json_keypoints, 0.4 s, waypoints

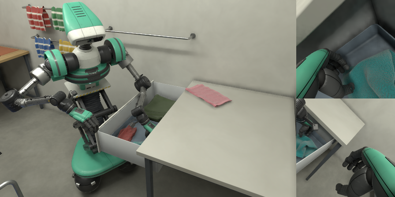R 526 -195 281, 13 11 -99, 75 64 17, 43, tips 15 18 125, 21 76 126, 4 75 125, -13 76 122, -27 78 109. L 582 144 49, -3 -1 -100, -88 -47 3, 32, tips 15 -23 124, 21 -70 126, 4 -70 125, -13 -71 122, -27 -72 110. Base. Camera 1454 -457 976, -72 48 -50, 57 82 -4
{"right": {"points": [510.0, -208.4, 399.6, 502.1, -214.7, 276.0, 549.1, -174.8, 286.8], "thumb": [15.2, 17.9, 124.5], "index": [20.9, 75.5, 125.6], "middle": [3.8, 75.5, 125.4], "ring": [-12.8, 75.9, 121.8], "little": [-27.5, 77.9, 109.3]}, "left": {"points": [585.1, 145.2, 168.9, 558.9, 131.6, 49.7, 604.9, 156.1, 48.2], "thumb": [15.2, -23.1, 124.1], "index": [21.1, -70.3, 125.6], "middle": [4.0, -70.2, 124.9], "ring": [-12.8, -70.8, 121.6], "little": [-27.1, -72.2, 109.6]}, "base": [0.0, 0.0, 0.000]}

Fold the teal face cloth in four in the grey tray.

{"right": {"points": [510.0, -208.4, 399.6, 502.0, -214.8, 276.0, 549.1, -174.7, 286.8], "thumb": [14.9, 17.7, 124.3], "index": [20.9, 75.4, 125.7], "middle": [3.8, 75.5, 125.3], "ring": [-12.7, 75.6, 121.8], "little": [-28.0, 77.4, 109.3]}, "left": {"points": [586.2, 145.4, 154.2, 559.1, 131.6, 35.2, 605.0, 156.5, 33.3], "thumb": [15.4, -22.9, 124.1], "index": [21.1, -70.5, 125.5], "middle": [4.0, -69.7, 124.9], "ring": [-12.8, -70.2, 121.6], "little": [-27.1, -72.3, 109.6]}, "base": [0.0, -0.2, 0.000]}
